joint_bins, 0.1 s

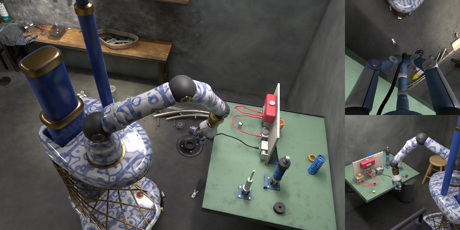R joints -47 61 15 87 -8 48 -69, 279 396 679, -25 -15 -96, -65 76 5, 4, tips 0 -10 146, 8 6 146, -8 5 146. Torso joints 474. Base. Camera 684 -380 1923, -38 51 -77, 80 60 0

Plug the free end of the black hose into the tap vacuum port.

121 120 120 132 132 125 148 41 128 130 127 126 126 126 130 127 126 126 128 128 128
